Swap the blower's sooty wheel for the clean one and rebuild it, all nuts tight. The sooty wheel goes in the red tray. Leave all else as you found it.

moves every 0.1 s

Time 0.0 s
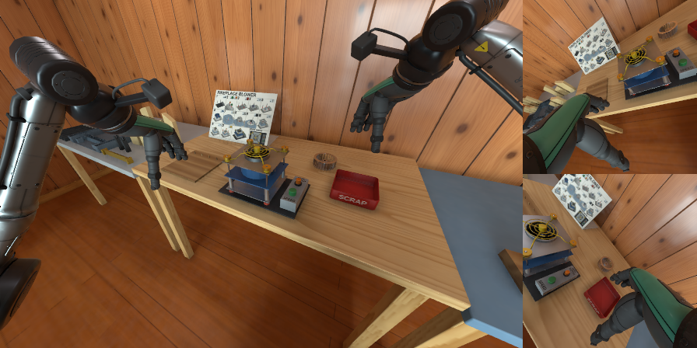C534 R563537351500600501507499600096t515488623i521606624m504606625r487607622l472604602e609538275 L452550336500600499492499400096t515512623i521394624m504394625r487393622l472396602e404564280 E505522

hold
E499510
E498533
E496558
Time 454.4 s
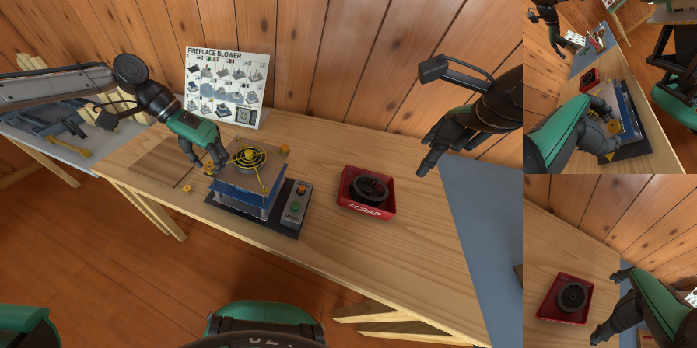C549 R591562323500600500561500579096t515488623i523606624m506606626r490540566l478539560e632528240 L470578330499600499401499512033t515477624i524429625m506429625r490460564l478460557e391522278 E504541

L500499499501447499500
L501499499501451498500r500500501
L501499499500455498500l500500501
L501499499500457499500e495496487
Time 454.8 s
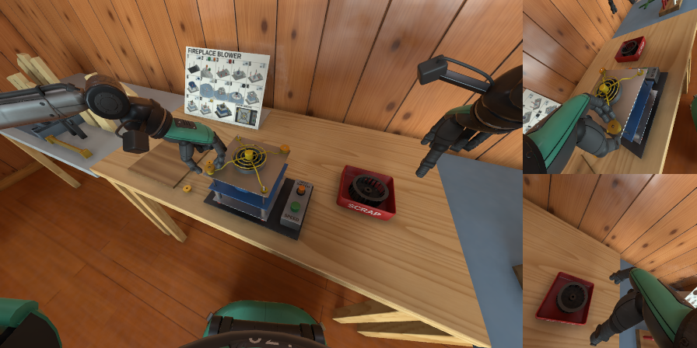C548 R591562323500600500562500579096t515488623i523606624m506606626r490540566l478539560e632528240 L470578329500600499413500450033t515477624i524429625m506429625r490460566l478460558e384523266 E504541

L501499500500458500500
L501499500500458500500l501501501e501501505
L501499500500455500500
L500500500500450500500
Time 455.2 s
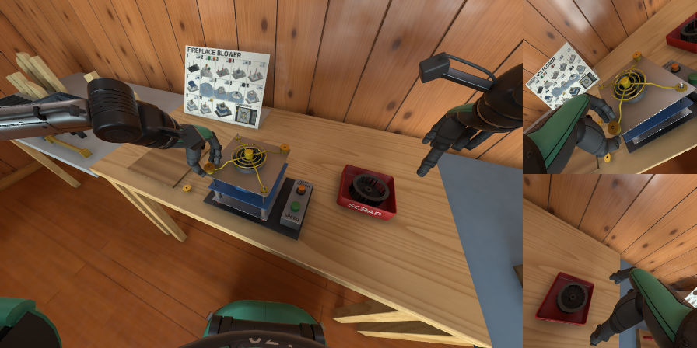C549 R591562323500600500561500579096t515488623i523606624m506606626r490540566l478539560e632528240 L470578329501600499469499405033t515477624i524429625m506429625r490460566l479461560e385521268 E504541

L500500500501447500500
L501500500500445500500
L502500500499445500500e543482545
L501500500499444501500e548481542
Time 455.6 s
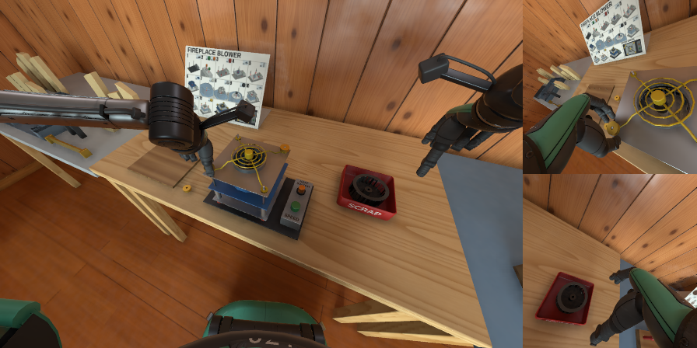C549 R591562323500600500562500579096t515488623i523606624m506606626r490540566l478539560e632528240 L470578329502600500548499412033t515477624i524429625m506429625r490460566l479461560e397515284 E504541

L500500500499444502500
L501500499499445501500e549480527
L501500499499445501500e550467517
L500498500499444501500e544467509
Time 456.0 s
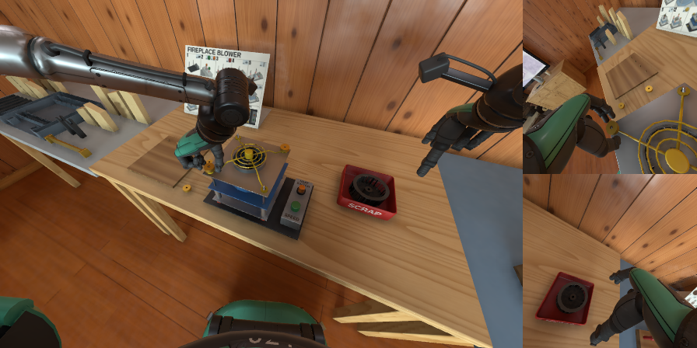C549 R591562323500600500561500579096t515488623i523606624m506606626r490540566l478539560e632528240 L470578329501600501597499476033t515477624i524429625m506429625r490460566l479461560e417505295 E504541

L500498499499458500500e530479504
L500499499499481500500
hold
hold
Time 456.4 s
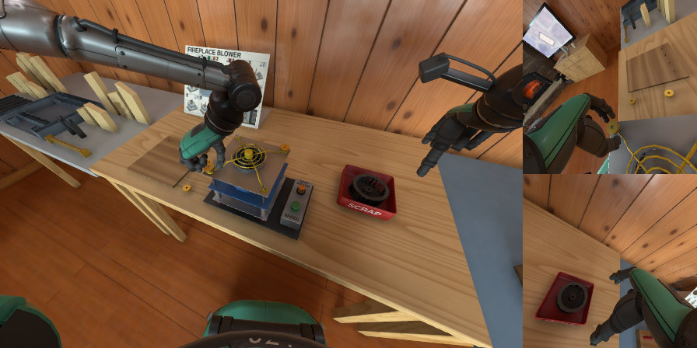C549 R591562323500600500561500579096t515488623i523606624m506606626r490540566l478539560e632528240 L470578329501600501600499503033t515477624i524429625m506429625r490460566l479461560e425500296 E504541

hold
Lt500495500i500505500m500504500
hold
Li500505500m500504500
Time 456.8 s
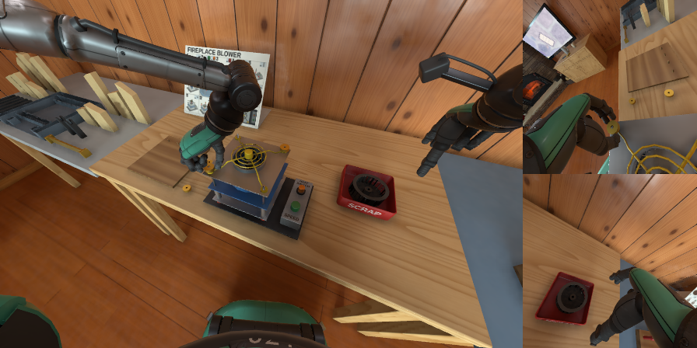C549 R591562323500600500561500579096t515488623i523606624m506606626r490540566l478539560e632528240 L470578329500600500600500503026t515474624i524433625m506432625r490460566l479461560e425500296 E504541

Lt500496500i500505500m500504500
L499500500500501500500t500496500i500505500m500504500
L500500500500503500500t500501500i500505500m500504500
L500499500500509500500t500496499i499502499m500501499
